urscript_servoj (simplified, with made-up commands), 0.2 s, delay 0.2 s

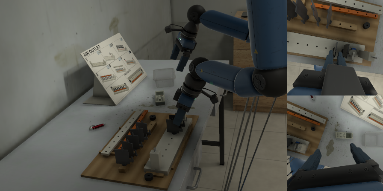R joints 2 -18 128 0 -85 146, 407 -225 217, 42 -1 -91, 48 -85 23, 94. L joints -45 -18 105 -18 -70 48, 338 49 84, 40 0 -92, 0 -100 0, 17. Torso joints 788. Base. Camera 40 1060 645, 36 -85 -39, -93 -34 -10
right: servoj([0.0345, -0.3164, 2.2368, 0.0066, -1.4875, 2.5513])
right: rq_move(0)
left: servoj([-0.7797, -0.3174, 1.8251, -0.3061, -1.2186, 0.8401])
left: rq_move(209)
set_torso([0.788])
set_base([0.000, 0.000, 0.0000])

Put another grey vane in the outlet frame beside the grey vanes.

right: servoj([0.0349, -0.3147, 2.2350, 0.0069, -1.4879, 2.5508])
left: servoj([-0.6140, -0.2779, 1.9270, -0.2290, -1.3027, 0.5992])
set_base([0.000, 0.000, 0.0001])
